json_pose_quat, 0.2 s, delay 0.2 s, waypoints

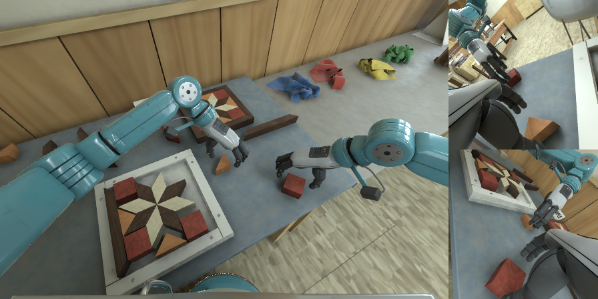R 394 -196 55, 0 0 -100, 45 90 0, 71, tips 15 4 124, 21 90 126, 4 90 126. L 462 -3 54, 0 0 -100, 34 94 0, 62, tips 15 -8 124, 21 -86 125, 4 -86 125. Base. Camera 142 0 517, 61 0 -80, 0 -100 0
{"right": {"position": [0.394, -0.196, 0.055], "rotation": [0.001, -0.229, -0.974, -0.001], "gripper": 0.071, "thumb": [0.015, 0.004, 0.124], "index": [0.021, 0.090, 0.126], "middle": [0.004, 0.090, 0.126]}, "left": {"position": [0.462, -0.003, 0.054], "rotation": [0.000, -0.171, -0.985, -0.001], "gripper": 0.062, "thumb": [0.015, -0.008, 0.124], "index": [0.021, -0.086, 0.125], "middle": [0.004, -0.086, 0.125]}, "base": [0.000, 0.000, 0.000]}

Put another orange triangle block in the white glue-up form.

{"right": {"thumb": [0.015, 0.003, 0.124], "index": [0.021, 0.090, 0.125]}, "left": {"position": [0.461, -0.003, 0.033], "gripper": 0.052, "thumb": [0.015, -0.013, 0.124], "index": [0.021, -0.079, 0.125], "middle": [0.004, -0.079, 0.125]}}
